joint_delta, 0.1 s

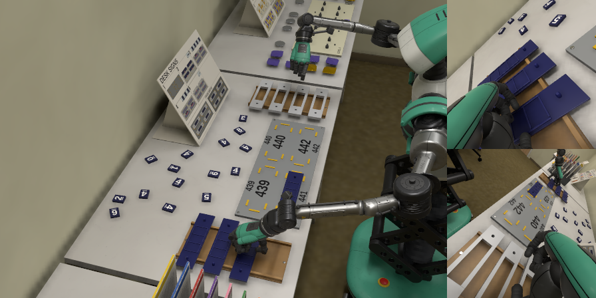R joints 96 56 -72 80 119 -90 -70, 544 -252 908, -2 -1 -100, -11 99 -1, 30, tips 16 16 107, 16 77 107, 6 44 74, -10 40 66, -21 39 60. L joints 84 87 -82 75 102 -42 -18, 532 600 795, 1 1 -100, -100 -1 -1, 25, tips 16 -19 107, 16 -74 108, 6 -44 74, -10 -40 66, -21 -39 59. Torso joints 158. Base. Camera 274 1651 2023, 24 -75 -62, -95 -30 0

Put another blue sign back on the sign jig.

R500500500500500500500499t500500500i500500500m500500500l500500500 L500500500500500500500485t501496498i501504498m500500497r500500497l500500498
